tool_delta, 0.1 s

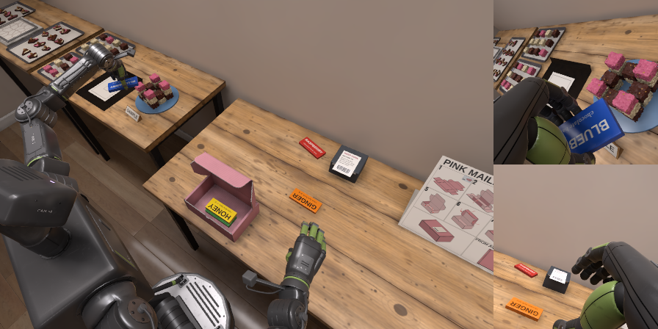R 83 744 300, 5 76 64, 51 -57 64, 64, tips 16 7 125, 21 86 125, 4 86 125, -13 86 122, -27 89 109. L -579 733 1024, -1 100 3, 31 3 -95, 48, tips 13 -12 124, 21 -74 126, 4 -75 125, -13 -75 122, -28 -71 109. Base. Camera 1842, -6 80 60, 100 8 0

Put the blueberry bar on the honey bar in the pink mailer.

R500500500t501500499i500500500m500500500r500500500l500500500 L500500500500500500485t500487498i500506499m500505499r500502500l500500500 B483485552
